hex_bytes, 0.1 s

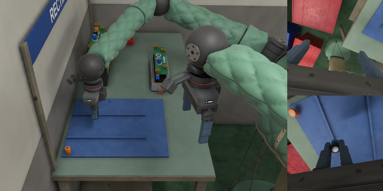R -168 752 865, -1 100 0, 11 0 99, 18. L 135 507 559, 0 100 0, -21 0 98, 110. Base. Camera 876, 1 61 79, 100 -2 0

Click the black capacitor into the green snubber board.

77392D763800800800FF0800800800800800800000800800800
